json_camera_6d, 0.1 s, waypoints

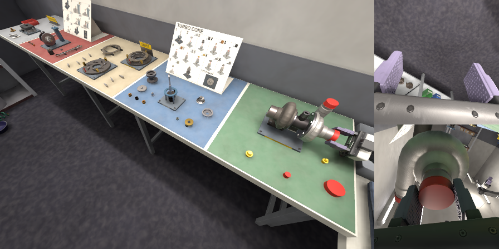R 566 46 576, -83 -44 34, -48 87 -5, 48. L -449 35 262, 0 62 79, 100 0 0, 94. Base. Head 0 52. Camera 596, 0 -62 -79
{"right": {"position": [0.566, 0.046, 0.576], "rotation": [0.274, 0.204, 0.940, -0.482, 0.875, -0.049], "gripper": 0.048}, "left": {"position": [-0.449, 0.035, 0.262], "rotation": [0.002, -0.788, 0.615, 1.000, 0.001, -0.001], "gripper": 0.094}, "base": [0.000, 0.000, 0.000], "head": [0.003, 0.908]}

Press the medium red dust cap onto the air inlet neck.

{"right": {"position": [0.565, 0.046, 0.576], "rotation": [0.270, 0.201, 0.941, -0.481, 0.875, -0.049], "gripper": 0.039}, "left": {"position": [-0.449, 0.035, 0.262], "rotation": [0.001, -0.788, 0.615, 1.000, 0.001, -0.001], "gripper": 0.094}, "base": [0.000, 0.000, -0.001], "head": [0.008, 0.907]}
